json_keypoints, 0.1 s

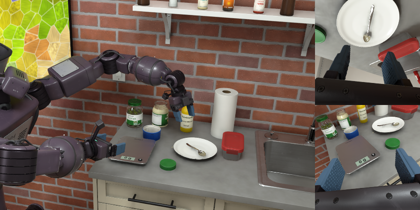R 591 58 159, 45 87 -18, 89 -46 0, 94. L 824 374 167, 33 -6 -94, 70 68 20, 60. Camera 995 -1098 832, -18 90 -39, 98 21 4
{"right": {"points": [536.7, -46.4, 180.5, 540.7, 84.7, 159.5, 641.8, 32.1, 159.4]}, "left": {"points": [784.7, 381.8, 280.4, 852.3, 401.3, 175.4, 796.3, 347.2, 159.4]}}

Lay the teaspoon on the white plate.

{"right": {"points": [537.2, -46.3, 180.2, 541.2, 84.8, 159.1, 642.3, 32.1, 158.9]}, "left": {"points": [781.9, 379.7, 285.3, 850.0, 400.4, 180.8, 794.3, 346.2, 164.0]}}
